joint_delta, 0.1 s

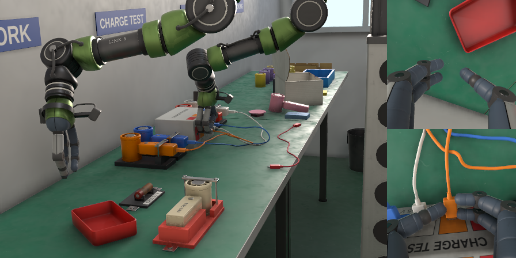R joints -12 0 73 -38 -84 -68, 427 -209 840, 2 3 -100, 2 100 3, 11, tips 0 -15 127, 12 13 130, -12 13 130. L joints 14 20 60 -40 -86 -79, 535 409 917, -1 -1 -100, -34 94 0, 24, tips 0 21 146, 12 -20 146, -12 -21 147. Torso joints 835. Base. Camera -116 1325 1263, 35 -90 -24, -94 -35 -5

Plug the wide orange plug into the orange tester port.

R504522478499506499489t500513492i500488493m500488493 L499504492500502502501t500499500i500500501m500500500
